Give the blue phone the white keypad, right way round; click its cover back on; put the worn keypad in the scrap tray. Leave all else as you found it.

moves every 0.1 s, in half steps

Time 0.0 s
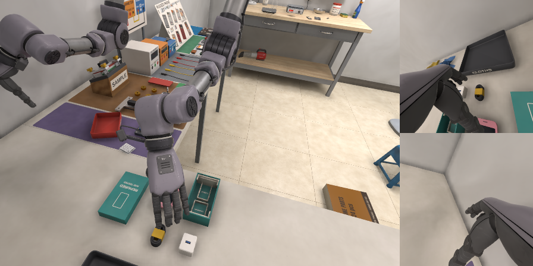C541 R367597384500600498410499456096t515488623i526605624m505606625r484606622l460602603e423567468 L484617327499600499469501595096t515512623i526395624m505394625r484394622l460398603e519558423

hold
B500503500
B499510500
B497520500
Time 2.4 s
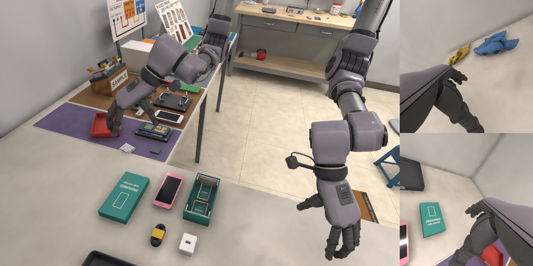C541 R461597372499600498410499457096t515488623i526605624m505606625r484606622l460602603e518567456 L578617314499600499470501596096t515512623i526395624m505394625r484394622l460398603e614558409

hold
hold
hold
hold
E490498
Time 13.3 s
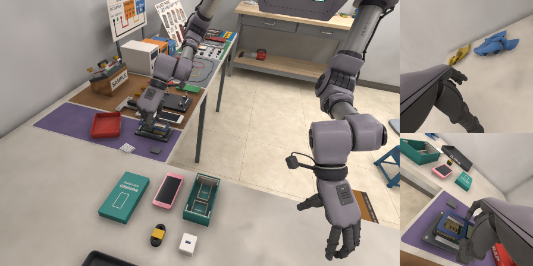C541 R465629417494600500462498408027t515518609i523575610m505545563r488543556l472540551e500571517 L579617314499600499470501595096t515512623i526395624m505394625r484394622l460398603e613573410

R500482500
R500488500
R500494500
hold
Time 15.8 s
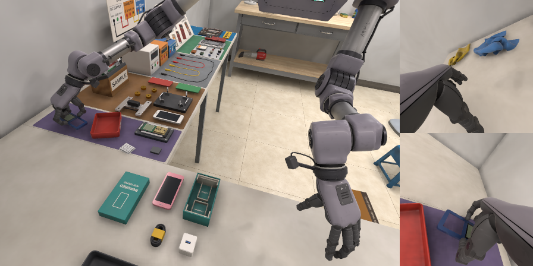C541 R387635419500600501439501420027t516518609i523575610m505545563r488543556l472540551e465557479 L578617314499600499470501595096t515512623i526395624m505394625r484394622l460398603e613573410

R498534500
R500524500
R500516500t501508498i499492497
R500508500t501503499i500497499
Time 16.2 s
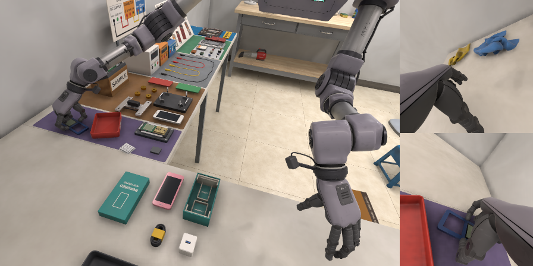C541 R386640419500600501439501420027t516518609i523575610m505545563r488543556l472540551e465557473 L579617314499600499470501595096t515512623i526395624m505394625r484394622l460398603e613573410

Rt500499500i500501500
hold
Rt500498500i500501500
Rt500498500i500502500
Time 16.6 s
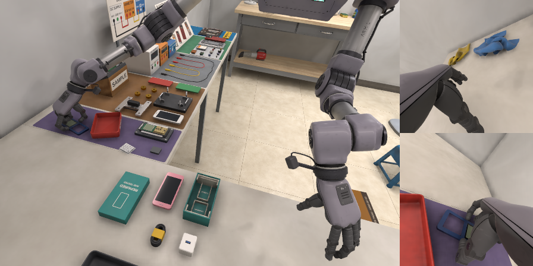C541 R386640419500600501439501420029t516517609i524576610m505545563r488543556l472540551e466558472 L578617314499600499470501595096t515512623i526395624m505394625r484394622l460398603e613573410

Rt500496501i500504502m500500501
Rt500495504i500506506m500499505r500498504l500499504
Rt499493507i500506507m500500506r500499505
Rm500500506r500499505l500499504
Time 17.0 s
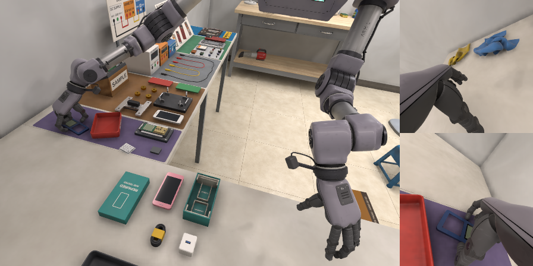C541 R386640419499600501439500420037t515510614i524581616m505544568r488542560l472539554e466558472 L578617314499600499470501595096t515512623i526395624m505394625r484394622l460398603e613573410

Rt500498504m500500506r500499505l500499504
Ri500504502m500499505r500499504l500499504
Ri500504502r500499504l500499503
Rl500499502
Ri501504501
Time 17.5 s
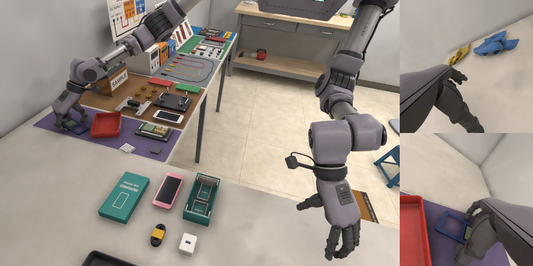C541 R386640419499600501439500420038t516509617i524582618m505543574r489540566l473538559e465557473 L578617314499600499470501595096t515512623i526395624m505394625r484394622l460398603e613573410

hold
Ri501505501
R502504500
R502490500i500505501
R506472501502500500500t499500500
R526452501503500504500i500500499 L500500500
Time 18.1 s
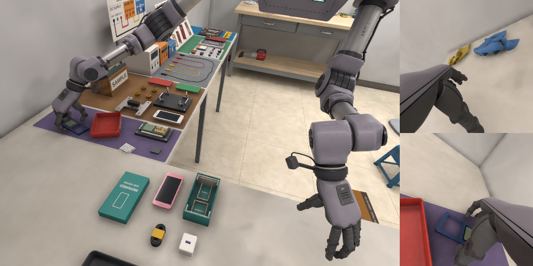C541 R387637419499600501439501420041t515509617i524587619m505543574r489540566l473538559e465558476 L579617314499600499470501595096t515512623i526395624m505394625r484394622l460398603e613573410

R552444500503498506500i500497499
R587460497505494511500
R610482493508492515500t501501498i500497498
R624496491510490519500t501505494i500495494
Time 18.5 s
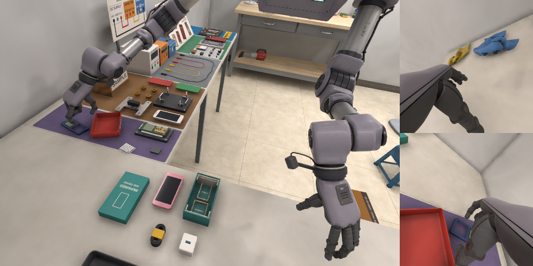C541 R402629418491599506442499419039t515510616i524583617m505543574r489540566l473538559e469558497 L578617314499600499470501595096t515512623i526395624m505394625r484394622l460398603e613573410

R624500493509488523500t501508492i500492492
R620500495509488525500t500504494i500495494
R620500495509488525500t500503497i500496498
R620500493509488525500t500504499i500496500
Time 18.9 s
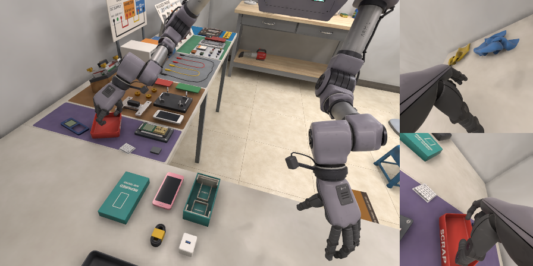C541 R426628417473596511449495414028t516516608i524576609m505543574r489540566l473538559e483567507 L578617314499600499470501595096t515512623i526395624m505394625r484394622l460398603e613573410

R622500493509488527500t500505500i500498500
R622500495509488525500t500502500
R617500496507490523500t500501500i500498499
R605500495505490521500t500505499i500494498m500500498r500500498l500500498
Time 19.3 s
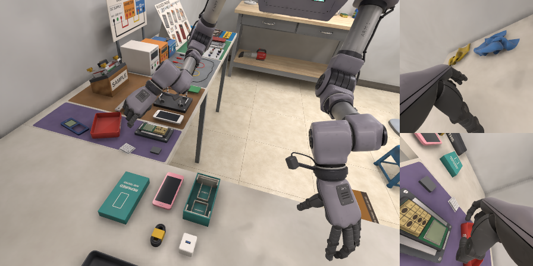C541 R450627416455588513457491410023t516520608i523573609m505543574r489540566l473538559e509578508 L579617314500600499470501595096t515512623i526395624m505394625r484394622l460398603e613573410

R597500496506492519500t499500500i500499500m500500501r500499500l500500501
R579502498504494515500t500499500m500500501l500500501
R563504498503496508500r500500501l500500501
R538508499501496504500
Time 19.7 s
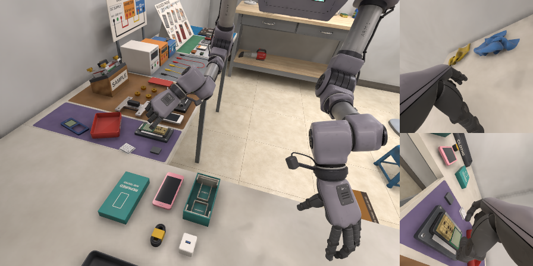C541 R467627416445582513462490408022t516521608i523572609m505543574r489540566l473537560e532581506 L579617314500600499470501595096t515512623i526395624m505394625r484394622l460398603e613573410

R520512498500498502500
R508510501
hold
hold
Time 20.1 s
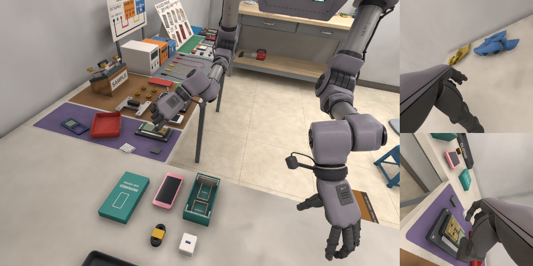C541 R470629415444582513463489408022t516520608i523572609m505543574r489540566l473537560e535581506 L578617314499600499470501595096t515512623i526395624m505394625r484394622l460398603e613573410

hold
hold
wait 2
R500510498
R500518498
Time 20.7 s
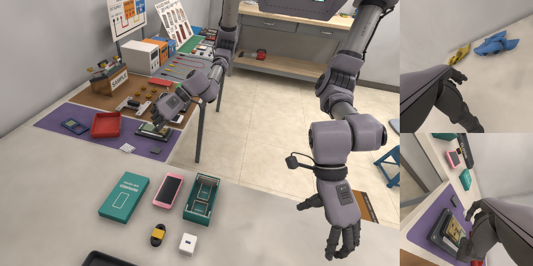C541 R470630415444582513463489408022t516520608i523572609m505543574r489540566l473537560e535581505 L578617314499600499470501595096t515512623i526395624m505394625r484394622l460398603e613573410

R500522500
R498518500
R500516500
R500514500
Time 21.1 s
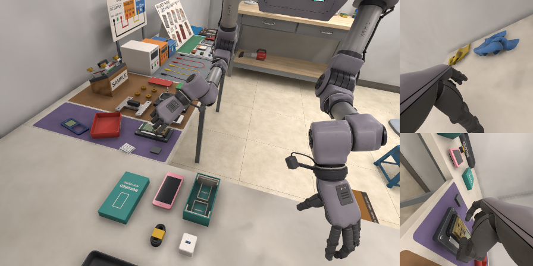C541 R470634415444582513463489408022t516520608i523572609m505543574r489540566l473537560e534581505 L578617314499600499470501595096t515512623i526395624m505394625r484394622l460398603e613573410

R500512500
hold
hold
Rt500502500i500499500
Rt500505500i500496500
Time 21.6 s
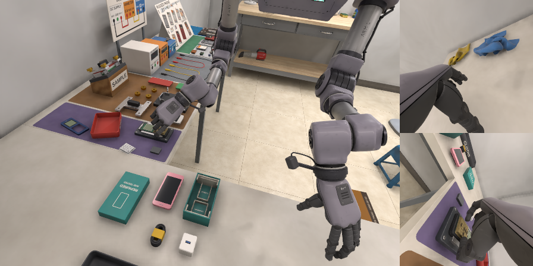C541 R469635415444582513463489408021t516521608i523571609m505543574r489540566l473537560e534581505 L578617314499600499470501595096t515512623i526395624m505394625r484394622l460398603e613573410

hold
Ri500496500
Rt500498500i500496500
Ri500496500
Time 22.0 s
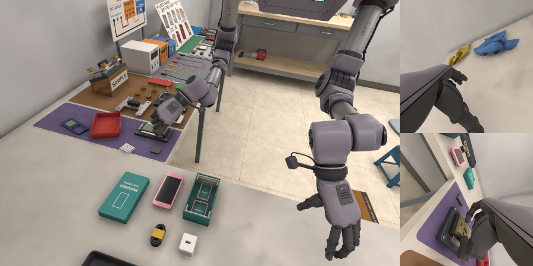C541 R470635415444582513463489408017t515523608i523566609m505543574r489540566l473537560e534581505 L578617314499600499470501595096t515512623i526395624m505394625r484394622l460398603e613573410

Rt500499500i500500501
Rt500504499i500498499m500500498r500500499l500500499
Rm500500497r500500497l500500497
R500496500t501505499i500496498m500500497
R500490500i500495498m500500497r500500497l500500497
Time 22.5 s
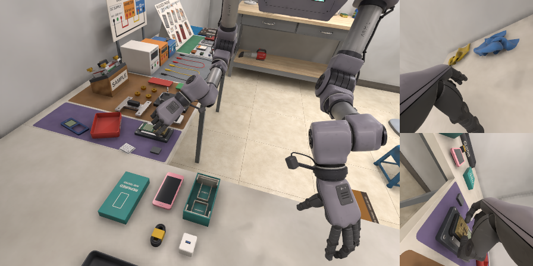C541 R470635415444582513463489408016t515524608i523566609m505543572r489540564l473538557e534581505 L579617314499600499470501595096t515512623i526395624m505394625r484394622l460398603e613573410

R500482500t501505499i500494498m500500497r500500497l500500498
R500478500m500500497l500500498
R500476500t500506498m500500497r500500497l500500498
R500476500m500500497l500501498
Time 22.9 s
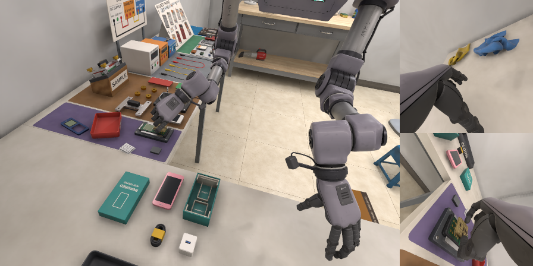C541 R470630415444582513463489408016t515524609i523566610m505543568r489540560l473538554e535581505 L578617314499600499470501595096t515512623i526395624m505394625r484394622l460398603e613573410

R500484500m500500497r500501497l500501498
hold
Rm500501497r500501498l500501498
R500500500
